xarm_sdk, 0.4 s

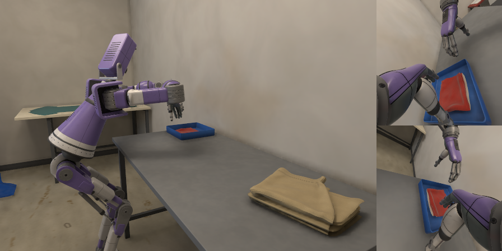R 497 -3 954, 6 -10 -99, 67 74 -3, 96, tips 15 -12 123, 21 106 124, 4 106 126, -13 106 121. L 590 197 966, 22 -8 -97, -37 92 -16, 96, tips 15 12 123, 21 -106 124, 4 -106 126, -13 -106 122. Base. Camera -173 -1498 1273, 45 87 -22, 89 -46 -1
right.set_servo_cartesian([497.3, -2.9, 953.9, -178.0, 6.8, 138.0])
right.set_gripper_position(850)
right.move_thumb(14.8, -12.3, 122.9)
right.move_index(21.0, 105.9, 124.1)
right.move_middle(4.0, 105.9, 125.5)
right.move_ring(-12.9, 106.2, 121.4)
left.set_servo_cartesian([589.8, 196.6, 965.9, -170.7, 9.6, -156.6])
left.set_gripper_position(850)
left.move_thumb(14.8, 12.1, 122.9)
left.move_index(21.2, -105.7, 123.9)
left.move_middle(3.9, -106.3, 125.5)
left.move_ring(-12.9, -106.2, 121.7)
base.move(0.0, 0.0, 0.0)

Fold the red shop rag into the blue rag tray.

right.set_servo_cartesian([468.8, -63.3, 960.4, -178.4, 4.5, 130.2])
right.move_thumb(14.8, -12.6, 123.4)
right.move_index(20.9, 105.2, 124.4)
right.move_middle(4.1, 105.9, 125.5)
right.move_ring(-12.8, 106.5, 121.3)
left.set_servo_cartesian([553.6, 204.3, 978.7, -168.6, 7.7, -156.5])
left.move_thumb(14.8, 12.4, 123.4)
left.move_index(21.1, -106.2, 124.7)
left.move_middle(4.0, -106.7, 125.4)
left.move_ring(-12.8, -106.4, 121.6)
base.move(-0.1, -0.1, 0.0)
